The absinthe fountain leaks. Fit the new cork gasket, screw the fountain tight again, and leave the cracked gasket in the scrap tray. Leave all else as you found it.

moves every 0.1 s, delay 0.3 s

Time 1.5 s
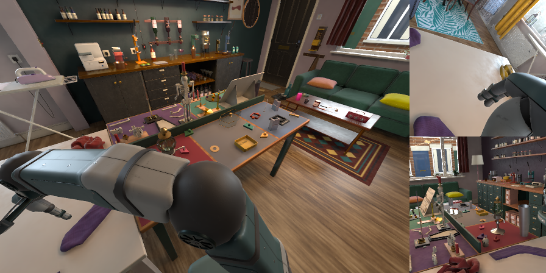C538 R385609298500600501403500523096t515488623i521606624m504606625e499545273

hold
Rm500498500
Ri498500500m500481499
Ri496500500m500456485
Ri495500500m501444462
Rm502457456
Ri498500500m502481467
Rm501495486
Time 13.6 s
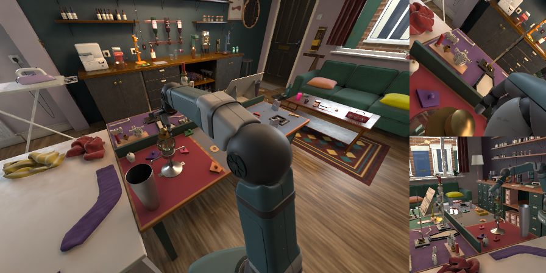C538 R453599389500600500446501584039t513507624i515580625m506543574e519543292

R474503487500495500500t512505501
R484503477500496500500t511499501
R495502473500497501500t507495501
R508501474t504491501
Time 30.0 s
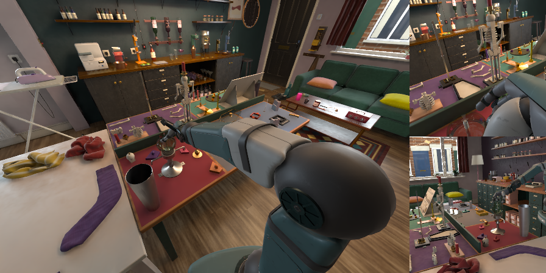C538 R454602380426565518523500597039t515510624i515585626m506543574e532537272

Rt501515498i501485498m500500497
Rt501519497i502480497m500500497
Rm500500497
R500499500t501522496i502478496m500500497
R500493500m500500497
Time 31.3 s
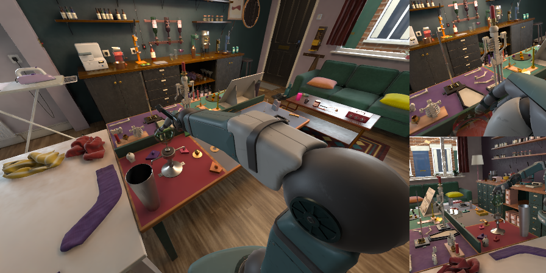C538 R453586380425564518523500597031t514515624i515580625m506544565e533536270

R499490525500502500500
R498511534500503500500
R498527539500503500500
R499535542501504500500
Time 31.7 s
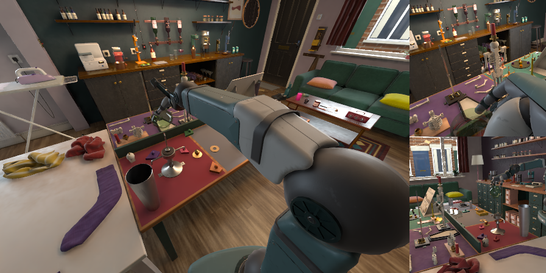C538 R453570385426564519524500597032t514515624i515580625m506544563e533536270

R499538543501504501500
R499538543500504501500
R500538543500503500500
R500538542501503500500
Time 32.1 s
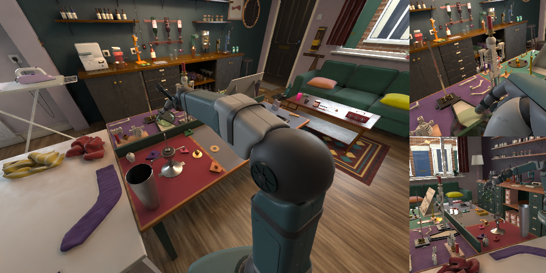C538 R452581401427565522529500596032t514515624i515580625m506545563e527539282

R500539541501503500500
R500541538500503500500
R500545535
R500548529501502501500
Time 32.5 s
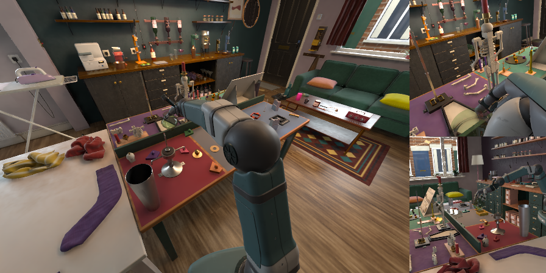C538 R451596417428565525533500595032t514515624i515580625m506545563e520545299

R501551523501502501500
R502551516
R501549511
R501538505
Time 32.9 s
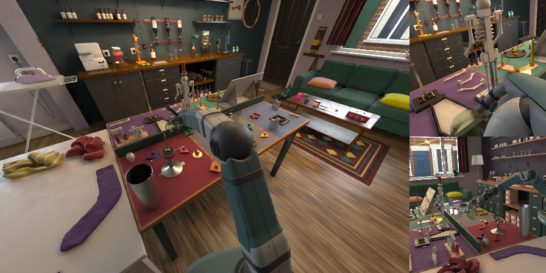C538 R450617433429564527536500593032t514515624i515580625m506545563e514556313

R501526502
R501512500
hold
hold
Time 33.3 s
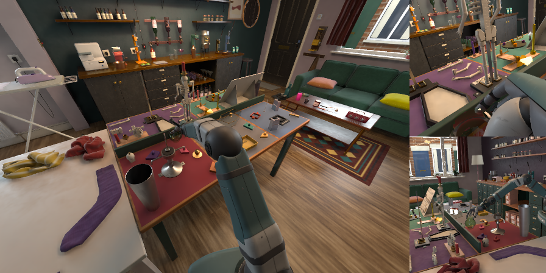C538 R450636437429564528537500593032t514515624i515580625m506545563e511564322

hold
hold
R500503500
R500507500
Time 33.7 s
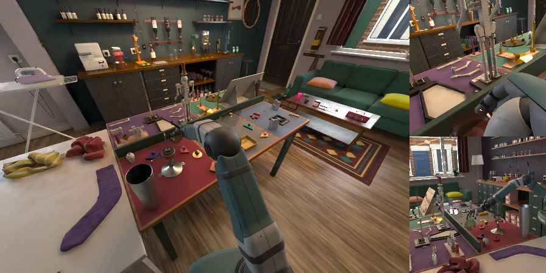C538 R450638437429564528537500593032t514515624i515580625m506545563e511566323

R500509500
R500507500
R501504500
hold
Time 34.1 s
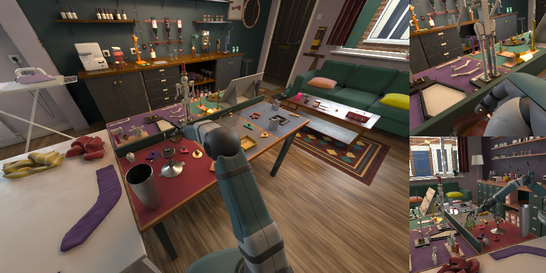C538 R450640437429564528537500593032t514515624i515580625m506545563e511566323

hold
R500501500
Rt502520496i502482497
Rt501516498i501485499m500500501
Rt500503502i500500502m500500503
R500501500t500486502i500517501m500499507
R500501500499500500500t500480500i500523498m500498508
Rt500476498m500499508
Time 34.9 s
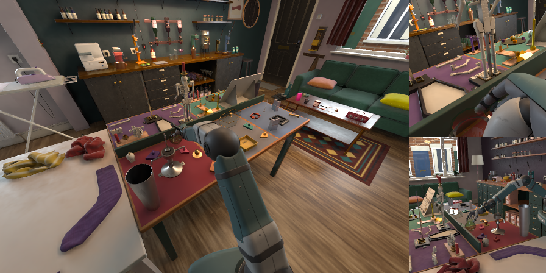C538 R450641437429564528537500593032t516515624i515580625m506545563e510567324

Rt500483497i501512497
Rm500501503
R500500500
hold
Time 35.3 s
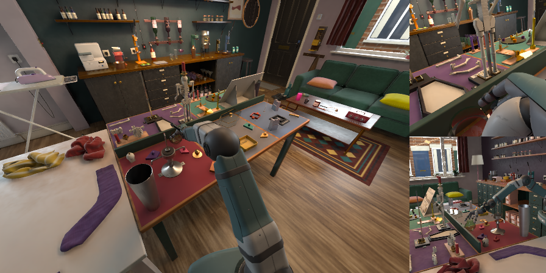C538 R450642437429564528537500593059t516498625i515601625m506543571e510567324

R501498500
R504491498
R508481495500501500500
R513469488500501499500
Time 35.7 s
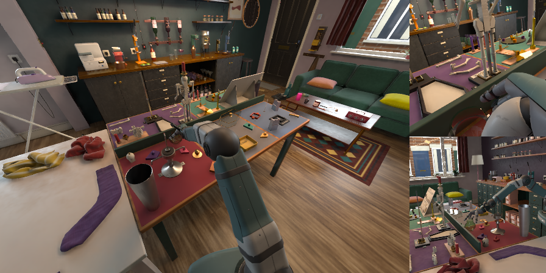C538 R450642437429564528537500593072t516488623i516606624m506544574e510567324

R516460481500500498500t500510501i500494502
R516461469499498496500t500516501i500488502
R512467459498496494500t500515499
R507475451498494493500t499511494i499488497
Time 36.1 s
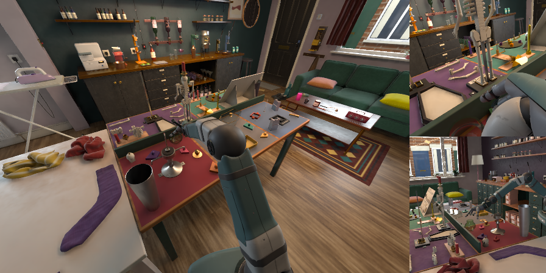C538 R454632433429565529538500593072t516488623i516606624m506544574e513562320

R504481447498493493500t499507492i499490492
R503484446498493493500i500490488
R503484446498492492500t500503493i500496492
R502484446497491492500t500502498i501500500
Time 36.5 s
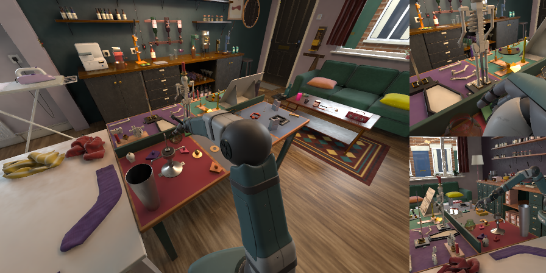C538 R459619416434571524532498595045t515507621i515590624m506544574e519548305

R500486448497491493500t500506496i500497501m500500499
R497493456498492494500t498501498i500499498m500500501
R492502466498492495500t500500498m500500501
R488511479499494497500i500501497
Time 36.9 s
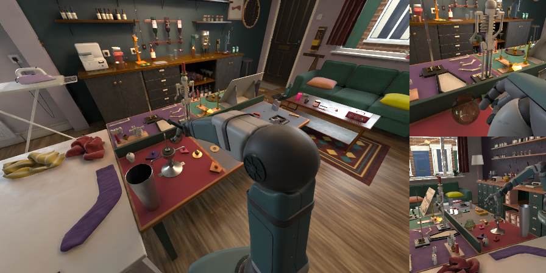C538 R461613393439578515521498598038t515511614i515584617m506544574e526540287

R487514490499496498500
R491510497m500500499
R495503499500499500500
R498500499
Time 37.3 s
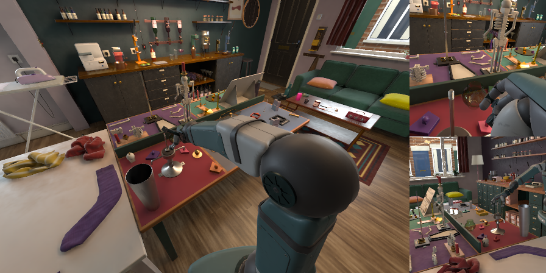C538 R459615381443582508512498599036t515512612i515582613m506544575e529537278

hold
R499502501
R494508501500499500500
R489515501500498500500
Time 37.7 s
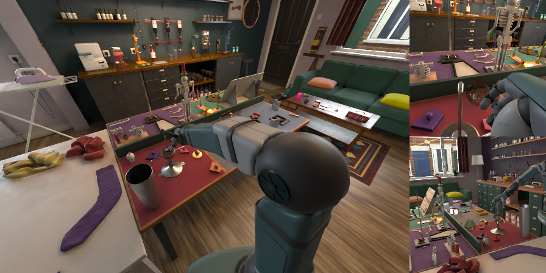C538 R457616380443582507510499599036t515512612i515582613m506544574e528538279

R487521501500498500500
R489521501
R493516501500499500500
R497510500
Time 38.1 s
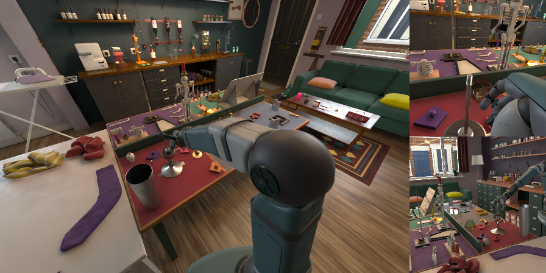C538 R454621380443582506508499600036t515512612i515582613m506544574e526538281

R500506500
R501505500
hold
R500501500
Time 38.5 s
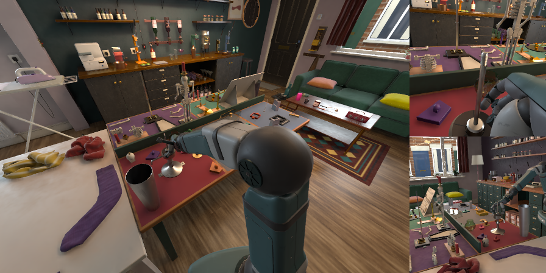C538 R451627381443582505507499600036t515512612i515582613m506544574e523540286

Ri501495495
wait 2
Rt500504500i500498500
Rt500513498i500490499m500500498
Rt501521496i502483496m500500497
Rt501523495i503480494m500500497
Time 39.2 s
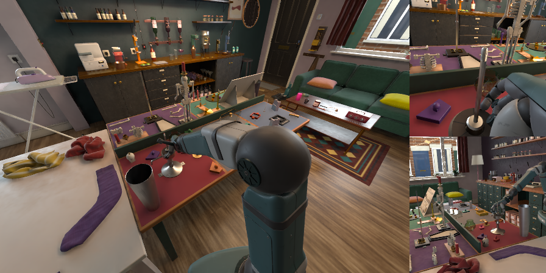C538 R451628381443582505507499600035t516511612i516579609m506544574e523540286

Ri504479492m500500497
R500500500m500500497
R500499500t500521494i503479492m500500497
Rm500500497
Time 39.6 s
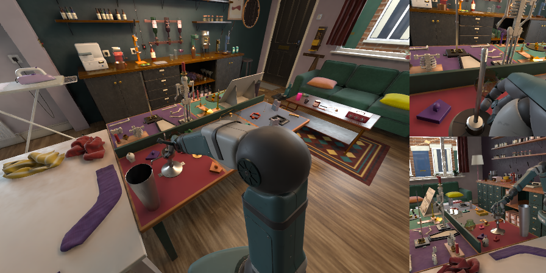C538 R451628381443582505507499600032t516514612i516579610m506544571e523540286

hold
Rm500500497
hold
Rm500500497
hold
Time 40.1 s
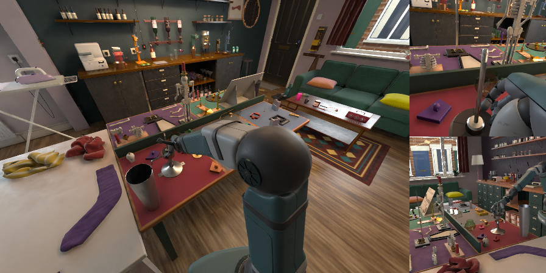C538 R451627380443582505507499600032t516514612i516579610m506544567e523540286

hold
R501498500m500501499
R501497500
R501497500
R501497501
R501495500
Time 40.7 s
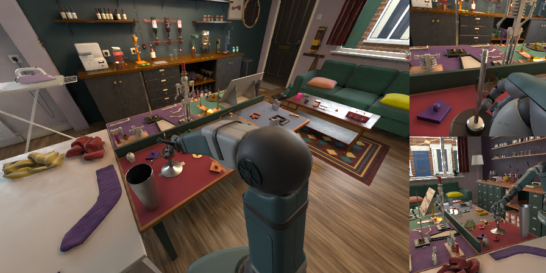C538 R451627380443582505507499600032t516514612i516579610m506544563e523540286

R500494500
R500494500
R500493500
R501492500
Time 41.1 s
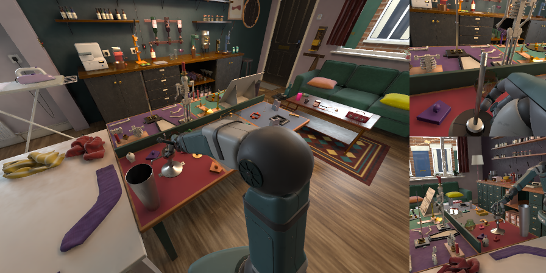C538 R451626380443582505507499600032t515514612i516579610m506545563e523540285

R501491499
R501489499
R501490500
R500495500
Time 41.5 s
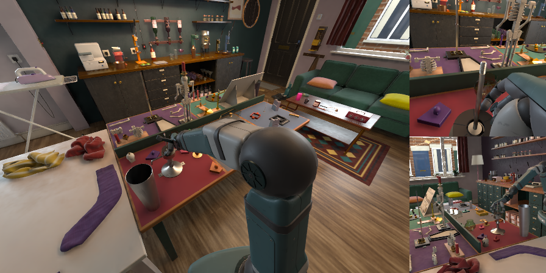C538 R451624381443582505507499600032t515514612i515579610m506545563e524540284

hold
hold
hold
R500491500t501518495i503483494
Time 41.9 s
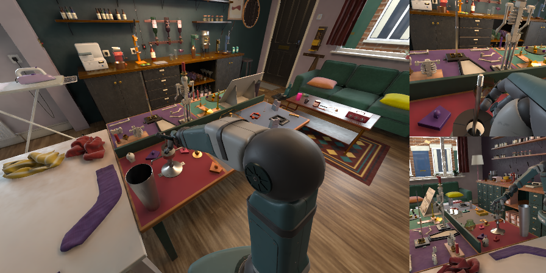C538 R451620381443582505507499600032t515514612i516579610m506545563e525539283

R500479500t501516496i503485495
R500465500t501514497i502486496
R501456500t500512497i501487496
R501451500i501488497
R504454501t500511498i501489497
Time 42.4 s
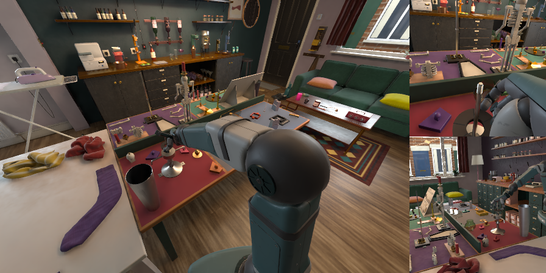C538 R451616381443582505507499600032t515514612i516579610m506545563e526539281

R512468506500502499500
R522484511500504499500t500510498
R534499515499506498500i502490497
R542508519499507497500t501510498
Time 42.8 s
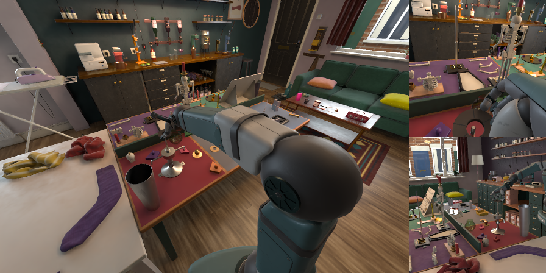C538 R452597381443582505507499600033t515514612i516579610m506545563e529537276

R547513521500508497500
R549515522500508497500i501491498
R550514522500508496500
R550514523499508496500
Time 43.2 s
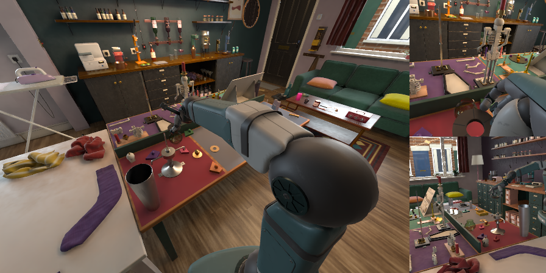C538 R465595387446584509515499599033t515514612i516578609m506545563e531537275

R551514523499508497500
R551514522499508497500
R551514522499508497500
R551514523499508497500
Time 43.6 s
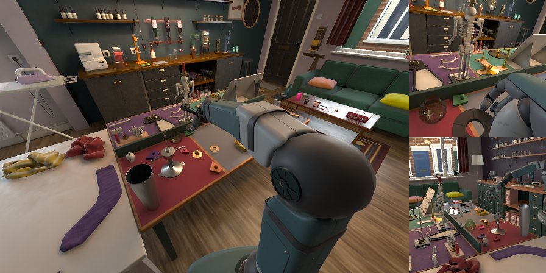C538 R485601396452586515527499596033t515514612i516578610m506545563e532537278

R551514523499507497500
R551514522499507497500
R551514522499507497500
R551514522499507497500
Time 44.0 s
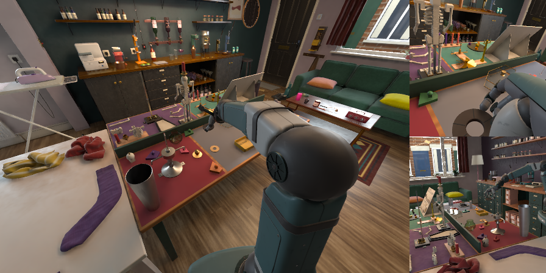C538 R505607405457588518538499593033t515514612i516578610m506545563e534538284

R551513522498506497500
R551513522498506497500
R550514522499506497500
R550516521499506497500
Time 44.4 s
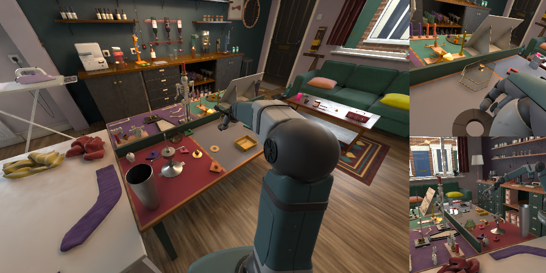C538 R526613415463591521547499588033t515514612i516578610m506545563e536541292

R548521520498505498500
R545527519498505498500
R539535517499504498500
R532541513500503498500
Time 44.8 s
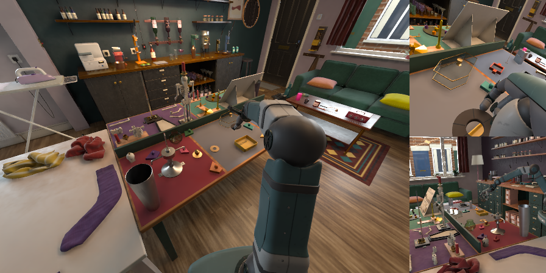C538 R546619424468592521554500584033t515514612i516578610m506545563e541546303

R523545509500502499500
R515544505
R508536502
R504525501500500500500
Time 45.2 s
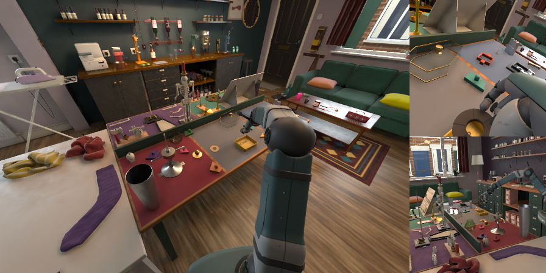C538 R562633431472594520559500581033t515514612i516578610m506545563e547553314

R502512500
hold
hold
hold
